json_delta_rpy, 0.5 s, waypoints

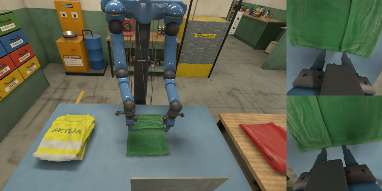R 593 -97 875, -5 2 -100, 100 -1 -5, 52. L 599 162 874, -5 -14 -99, -100 0 5, 52. Base. Camera 1200 -67 1690, -76 6 -65, 4 100 5

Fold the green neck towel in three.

{"right": {"position": {"x": 42.0, "y": 10.0, "z": 45.6}, "rotation": {"roll": -1.1, "pitch": -2.8, "yaw": 0.5}}, "left": {"position": {"x": 31.6, "y": -17.0, "z": 43.3}, "rotation": {"roll": 7.9, "pitch": -2.4, "yaw": -0.5}}, "base": {"forward": -0.1, "left": 0.0, "turn_left": 0.0}}
